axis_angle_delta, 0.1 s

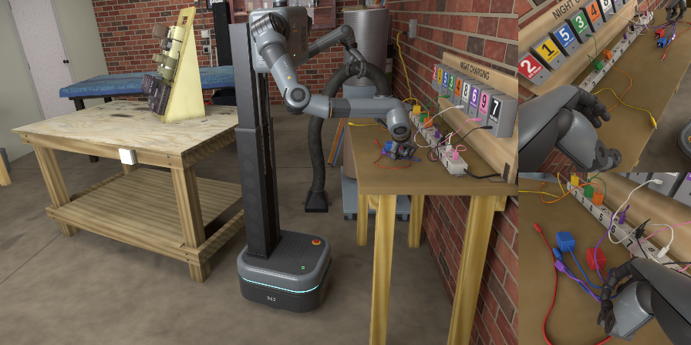R 553 -148 884, -30 16 -94, 60 80 -6, 0, tips 18 45 108, 25 57 109, 6 45 64, -14 43 56. L 262 488 1102, -22 -15 -96, -96 23 18, 45, tips 17 -16 123, 26 -77 124, 6 -77 124, -13 -40 67. Base. Camera 655 -1567 1438, -40 83 -39, 91 41 -8

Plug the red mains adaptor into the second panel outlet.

right position: 0.0 0.0 0.0; rotation: 0.74 0.66 0.15 0.1; gripper: 0.0; thumb: 0.2 1.6 -1.1; index: -0.1 -1.5 -1.0; middle: 0.0 0.0 0.0; ring: 0.0 -0.1 0.1
left position: 4.9 -3.0 -1.9; rotation: -0.35 0.21 0.91 5.0; gripper: 4.4; thumb: 0.0 0.0 0.0; index: 0.0 0.1 0.0; middle: 0.0 0.0 0.0; ring: 0.0 0.0 0.0
base: 0.0 0.0 0.0
